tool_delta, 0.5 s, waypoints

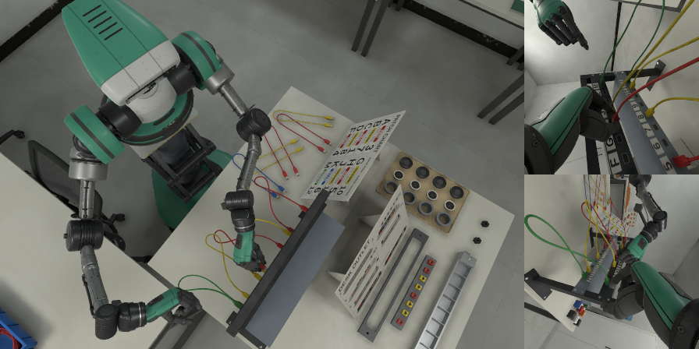R -193 993 -29, 70 58 -41, 51 -1 86, 16, tips 15 25 125, 15 68 125, 6 44 74, -10 40 66, -21 39 59. L -9 1026 103, 63 66 -42, 55 1 83, 1, tips 16 -35 124, 16 -57 126, 7 -45 63, -10 -43 56, -22 -42 51. Base. Camera 1310, 0 93 36, 100 0 0

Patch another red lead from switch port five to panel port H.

R500500501500500500501t500500500i500500500m500500499r500501500l501500500 L489506516500500500499t503466484i506534481m500499500r500501500l500500500 B500500500
